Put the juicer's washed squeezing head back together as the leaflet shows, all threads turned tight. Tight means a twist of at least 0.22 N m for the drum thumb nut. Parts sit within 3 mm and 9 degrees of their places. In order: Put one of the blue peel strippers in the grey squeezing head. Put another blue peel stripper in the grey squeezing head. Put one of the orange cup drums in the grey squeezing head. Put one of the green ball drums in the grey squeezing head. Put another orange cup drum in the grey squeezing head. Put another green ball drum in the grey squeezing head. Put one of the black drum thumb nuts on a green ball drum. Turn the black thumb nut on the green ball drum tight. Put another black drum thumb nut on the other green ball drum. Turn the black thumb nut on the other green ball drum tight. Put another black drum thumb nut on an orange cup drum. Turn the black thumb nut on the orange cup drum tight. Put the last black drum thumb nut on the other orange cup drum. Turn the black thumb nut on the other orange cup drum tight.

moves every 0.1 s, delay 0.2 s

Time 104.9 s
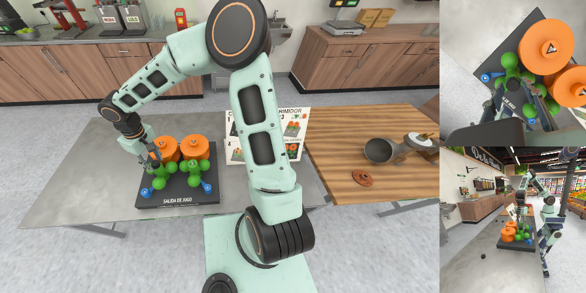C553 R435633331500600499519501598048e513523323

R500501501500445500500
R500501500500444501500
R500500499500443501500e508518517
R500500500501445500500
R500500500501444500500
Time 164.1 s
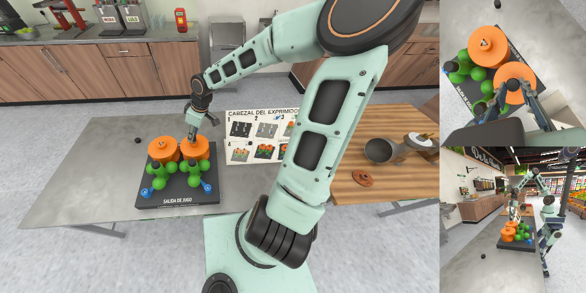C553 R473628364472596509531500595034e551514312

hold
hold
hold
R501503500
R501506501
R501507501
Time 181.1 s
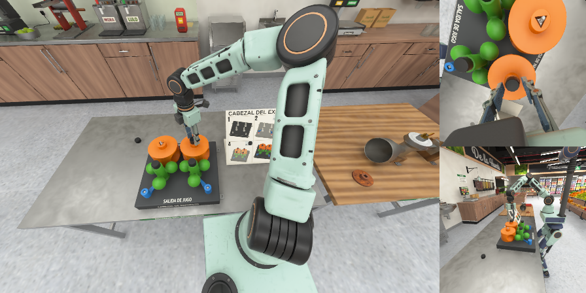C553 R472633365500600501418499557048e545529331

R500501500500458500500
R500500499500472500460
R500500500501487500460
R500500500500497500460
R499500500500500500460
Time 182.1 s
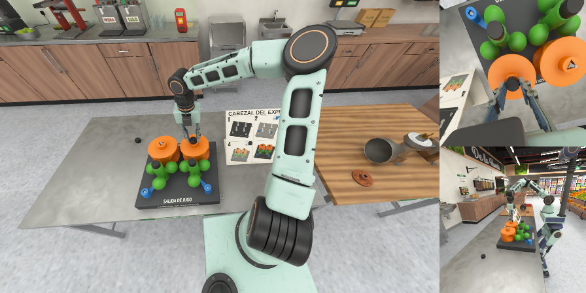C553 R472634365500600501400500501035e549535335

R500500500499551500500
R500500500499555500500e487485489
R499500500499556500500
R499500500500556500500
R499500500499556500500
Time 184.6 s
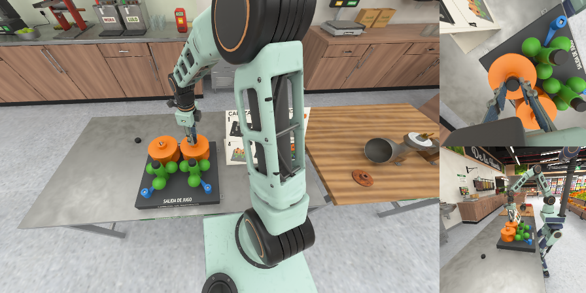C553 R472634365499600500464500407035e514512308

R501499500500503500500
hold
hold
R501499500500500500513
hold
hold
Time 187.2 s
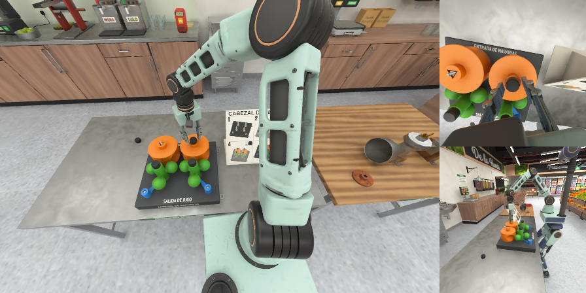C553 R472634365501600500575500566048e531518320

R500500500500446500500
R500500500500447500500e516511513
R500500500500447500500
R500500500500451500500
R500500500501460500500
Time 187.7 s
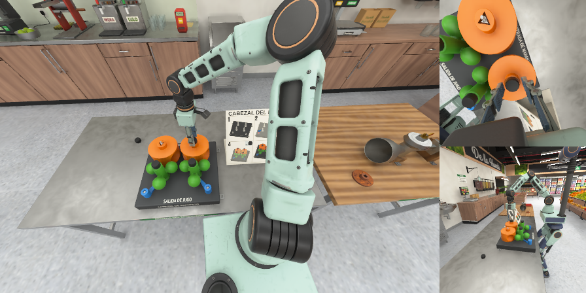C553 R472634365500600501484500599048e539523326

R500500500501473500460
R500500500500488500460
R500501500500498500460
R500500500500500500461
R499500500
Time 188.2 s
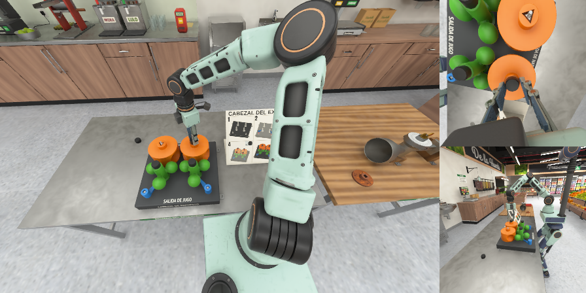C553 R472634365500600501446499584035e542526328

hold
R499500500500510500500e498500500
R499500500500527500500
R499500500500542500500
R499501501499550500500
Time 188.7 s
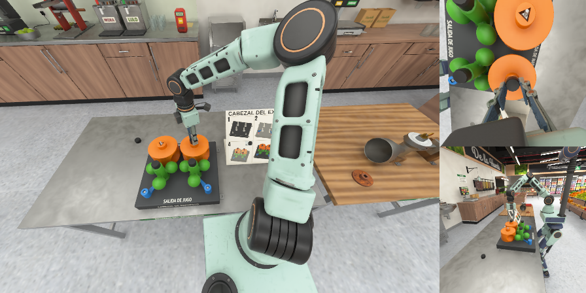C553 R472634365501600501462499592033e541525327

R499501501499553500500e486491490
R499501501499554500500
R499500501499554500500
R499500501499554500500
R499500501500554501500e488494492
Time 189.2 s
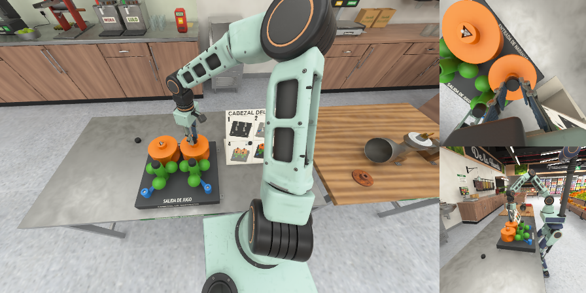C553 R472634365501600500555499584033e532519321

R499500502500555501500
R499500502500555501500
R500500502500555501500
R500500502500554501500
R500500502500554501500
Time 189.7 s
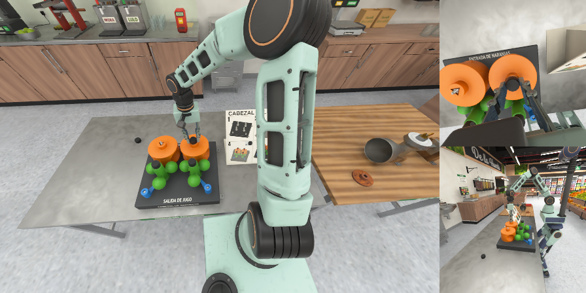C553 R472634365501600499600499498033e525515316

R500500502500554501500e491496493
R500500502500554500500
R500500502500554500500
R501500501500554500500
R501500501500550500500
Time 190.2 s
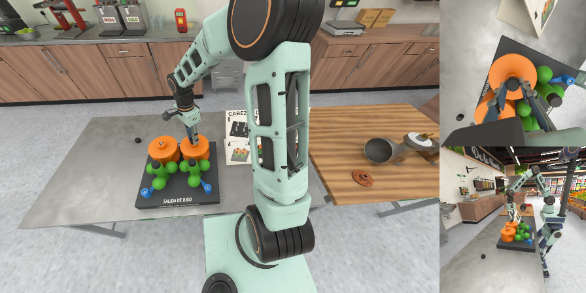C553 R472634365500600499552500415033e519513312

R501500501500541500500
R501500501500528500500
R501500501500515500500e500500500
hold
hold
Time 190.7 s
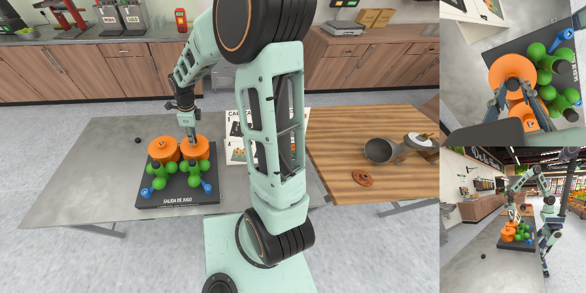C553 R472634365499600500495500400034e516512309

hold
hold
R500500501500503500522
hold
hold
hold
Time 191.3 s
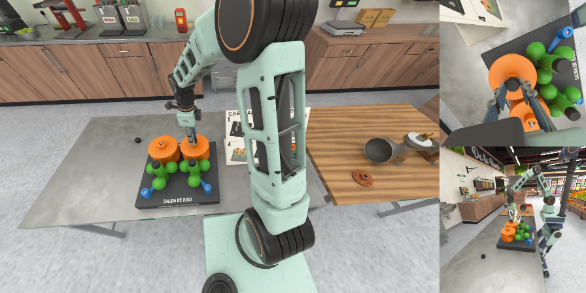C553 R472634365499600500493500400041e516512309

hold
hold
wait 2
R499487500500499500500
R497476502501497500500
R487475511502491501500
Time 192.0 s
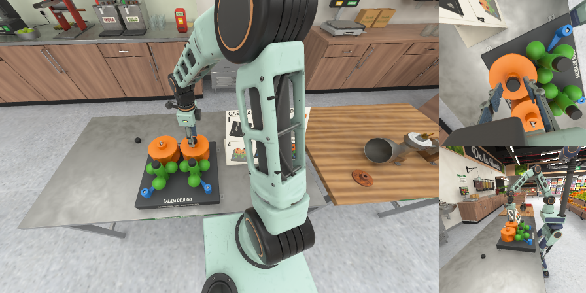C553 R472633365499600500492500400056e516512308

R475483520503484502500
R463493527505477503500
R456501529507471503500
R454507527508469503500
R455509525509469503500
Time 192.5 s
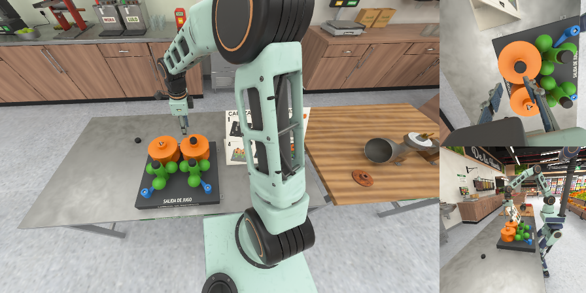C553 R460624374495600505520506402056e513516313

R455510521510468502500
R457511518511469501500
R458513515512469501500e488519515
R458513514512469500500
R459514513513469499500
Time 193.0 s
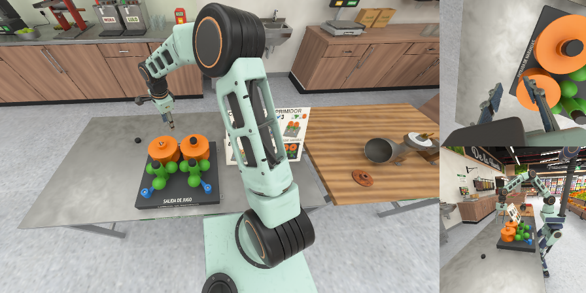C553 R436629386487598516570521432056e505527323

R458515510513469499500
R458516508513470498500
R458517507514470497500
R458520505515471496500
R457522503516471496500
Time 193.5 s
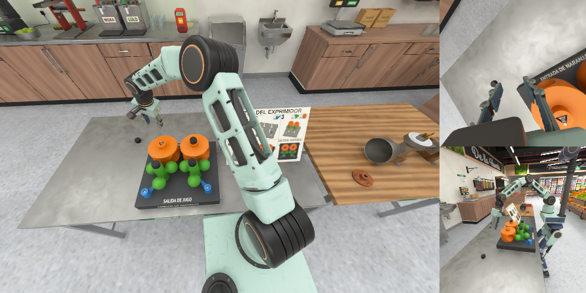C553 R413637392477593527596527488056e494538328

R456525502516471495500
R456529500516472494500
R460535498515475494500
R466539497514477495500e476534498
R478535497511483496500e484527499
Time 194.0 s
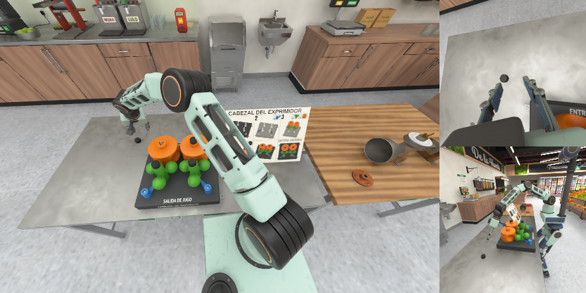C553 R389650393469587538588512545056e479555328

R490526498507490498500
R497514499504495499500
R500505500
hold
hold
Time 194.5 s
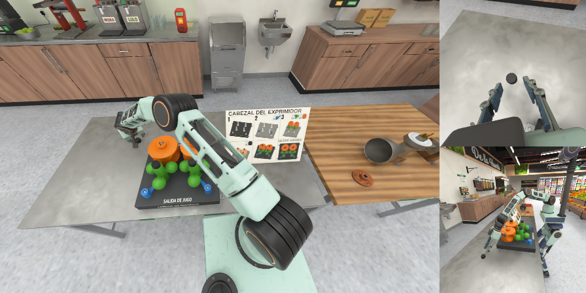C553 R381664393465583543576499565056e474564328

hold
R499502502500496500500
R498503504500492500500
R498505505500489500500
R496507504500488500500
R495508505500489501500
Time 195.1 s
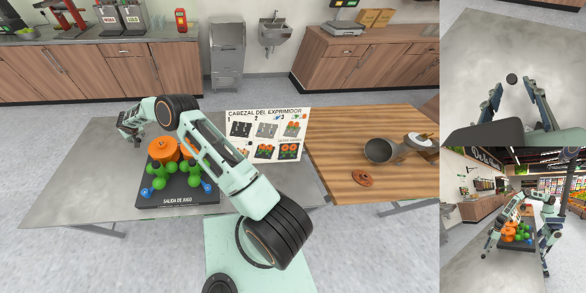C553 R381665394462583540571499570056e477566331

R494511506500492501500
R492514507500495500500
R491516506500498500500
R495511504
hold
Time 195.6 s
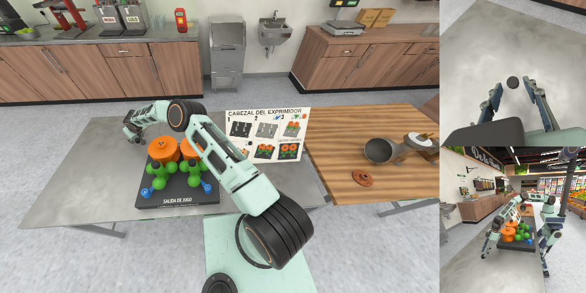C553 R377671397456583533559499580056e478578335

R500499501
R500500500
R500501500500500500460
R500500500500500500460
R500500500500500500460
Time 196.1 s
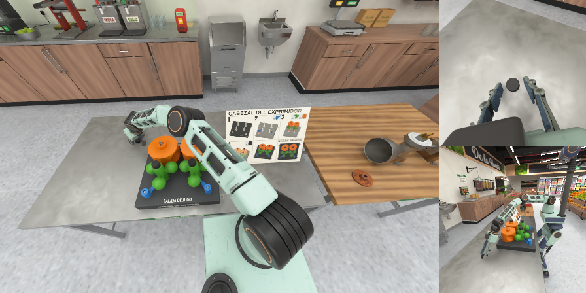C553 R376673397456583534559499580056e478580335

R500500500500500500460
R500500500500500500462
hold
hold
hold
